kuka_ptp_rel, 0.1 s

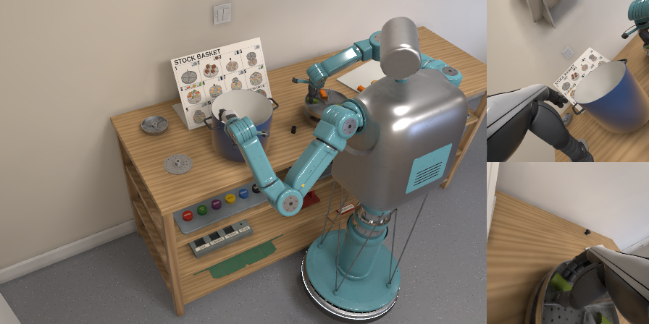R joints 99 -1 -108 85 68 -99 137, 497 -11 916, 0 0 -100, 66 -76 -1, 31, tips 15 23 125, 22 69 126, 4 70 126. L joints -12 44 81 122 90 -97 -18, 292 520 1092, 34 -6 -94, -92 16 -34, 96, tips 15 12 123, 21 -106 124, 4 -106 125. Torso joints 297. Base. Camera -748 1096 2128, 61 -37 -70, -50 -87 3

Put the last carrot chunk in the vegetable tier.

R: PTP_REL {A1 1.41, A2 0.47, A3 1.35, A4 0.90, A5 1.00, A6 -1.33, A7 -0.49}
R: GRIP(37.7)
R: SET_thumb({thumb_x 0.1, thumb_y -4.3, thumb_z 0.0})
R: SET_index({index_x 0.0, index_y 4.9, index_z 0.0})
R: SET_middle({middle_x 0.0, middle_y 4.6, middle_z 0.0})
L: PTP_REL {A1 0.00, A2 -0.02, A3 0.07, A4 0.02, A5 0.03, A6 -0.04, A7 0.00}
